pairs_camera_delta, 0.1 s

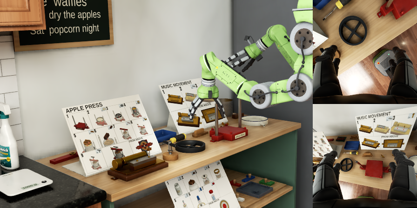R 399 -192 2106, -67 57 48, 59 3 80, 126, tips 18 -74 147, 18 74 147, -18 74 147, -18 -74 147. L 228 48 1904, 0 90 44, 99 -6 11, 126, tips 18 74 147, 18 -74 147, -18 -74 147, -18 74 147. Base. Camera 592, -4 -98 -19

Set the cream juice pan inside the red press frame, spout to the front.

R: position x=+36 y=+21 z=+16 rotation rx=+1.6 ry=+4.8 rz=-10.0 thumb thumb_x=+0 thumb_y=+0 thumb_z=+0 index index_x=+0 index_y=+0 index_z=+0 middle middle_x=+0 middle_y=+0 middle_z=+0 ring ring_x=+0 ring_y=+0 ring_z=+0 | L: position x=+0 y=+0 z=+0 rotation rx=+0.0 ry=+0.0 rz=+0.0
